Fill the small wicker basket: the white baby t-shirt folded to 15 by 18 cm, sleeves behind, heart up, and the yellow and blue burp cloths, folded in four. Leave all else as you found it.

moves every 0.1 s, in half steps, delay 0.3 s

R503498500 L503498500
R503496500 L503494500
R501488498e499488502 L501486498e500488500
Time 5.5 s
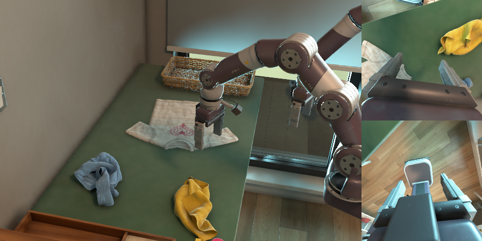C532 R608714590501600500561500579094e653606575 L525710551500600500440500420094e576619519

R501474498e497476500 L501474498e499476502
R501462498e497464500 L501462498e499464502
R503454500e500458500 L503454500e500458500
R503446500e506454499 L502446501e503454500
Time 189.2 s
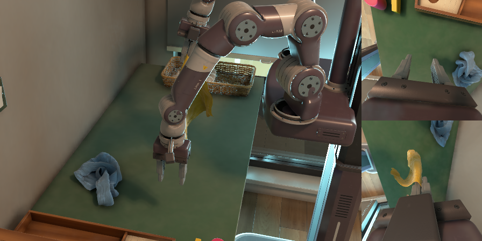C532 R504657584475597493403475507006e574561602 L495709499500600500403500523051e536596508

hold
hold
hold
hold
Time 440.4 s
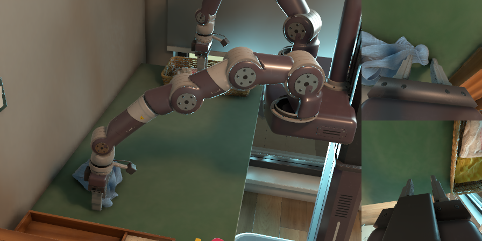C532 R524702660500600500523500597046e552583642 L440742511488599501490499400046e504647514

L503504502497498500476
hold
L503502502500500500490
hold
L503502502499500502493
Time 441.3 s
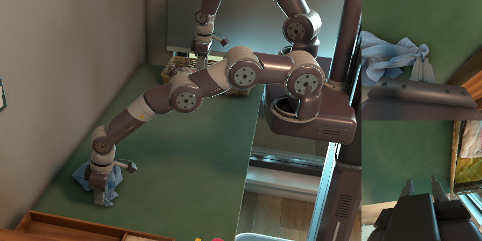C532 R524702660500600500523499597046e552583642 L439742512487599500491498400005e505647514

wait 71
L508486503
L510468503501502498500
L512448504503502500495
L514436505502502501500
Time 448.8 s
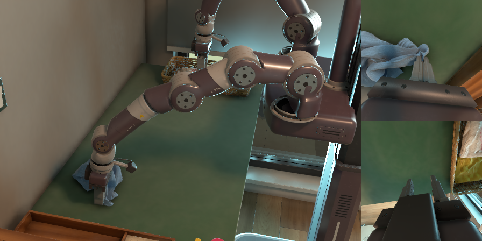C532 R524702660500600500523499597046e552583642 L440743512487599499491498400005e505647515

L515430506500502500500
L516430509
L516432512500502497500
L518434516501504498500
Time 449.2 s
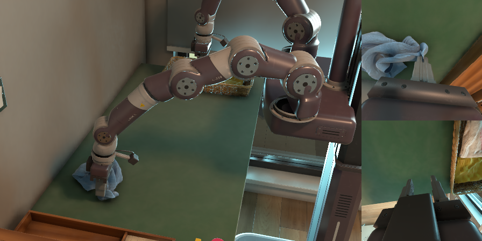C532 R523702660500600500523499597046e552583642 L441733514487599500490499401002e505635515

L520434517500504500500
L521434518500504500500
L525434520501506498500
L525438523500506497500e523454512
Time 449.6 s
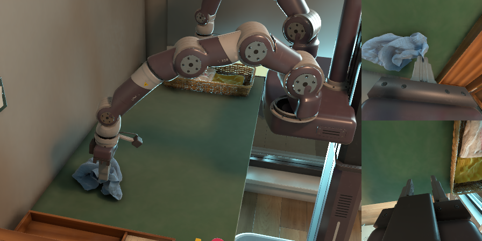C532 R523702660500600500523499597046e552583642 L445719516488599500488499401002e508620516

L524440528500506497500e525456513
L528442530501508498500e525456516
L528442533501508498500
L529446536501506498500
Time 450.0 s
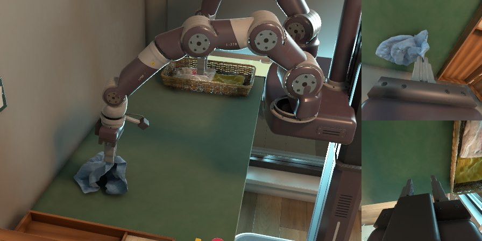C532 R524702660500600500523499597046e552583642 L449707520487599500485499401002e513608519

L529448536501506498500
L530448537501506498500
L532452541500506497500
L533454544500508497500
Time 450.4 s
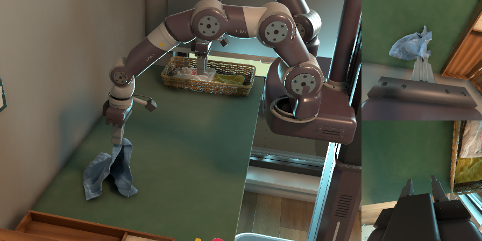C532 R524702660500600500523499597046e552583642 L455694527488599501480499402002e519598522

L533456544501508498500
L533456544501506498500
L533460546501506498500
L535464547501508498500
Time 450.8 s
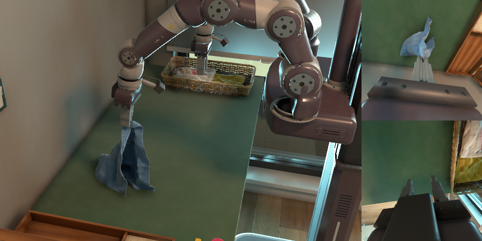C532 R524702660500600500523499597046e552583642 L461684536489599501475499403002e526589526

L538468550501508498500
L537470551501508498500
L536472553501510498500
L536474553503510500500
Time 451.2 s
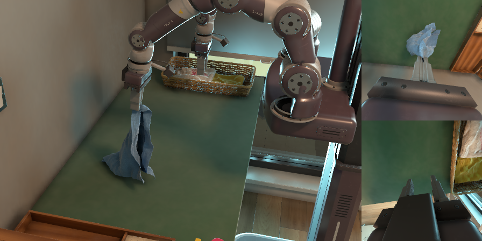C532 R524702660500600500523499597046e552583642 L467677544489599502471499404002e532583530

L537478554503510500500
L537478554501510498500
L537480554501510498500
L534480555501510498500
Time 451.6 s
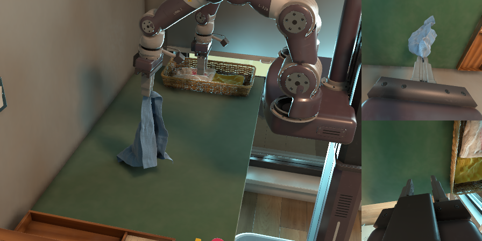C532 R524702660500600500523500597046e552583642 L476670557490599504464500407002e538579534

L534480555501508498500
L535482557503508500500
L535486557503510500500
L536488556501510498500
